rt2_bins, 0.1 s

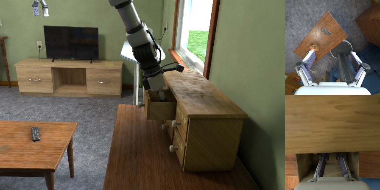R 619 -566 123, 29 -26 -92, -66 -75 0, 16. L 563 247 386, 0 0 -100, 0 -100 0, 96. Camera -24 -1044 467, 69 63 -36, 69 -72 4

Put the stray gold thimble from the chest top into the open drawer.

0 128 128 128 128 128 128 167 128 128 128 128 128 128 0
